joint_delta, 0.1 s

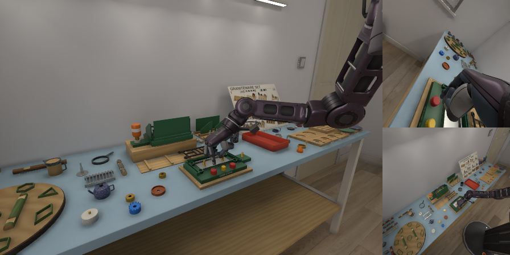R joints 5 24 -20 98 45 -59 -33, 429 -107 67, 4 4 -100, 65 76 5, 0, tips 17 37 68, 14 40 105, 5 37 62, -9 33 55, -18 32 50. Torso joints 801. Base. Camera 175 391 355, 55 -79 -29, -82 -57 -1

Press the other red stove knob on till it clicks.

R516495489502473464528500t500500500i500501501m500500500r500500500l500500500 B500500500
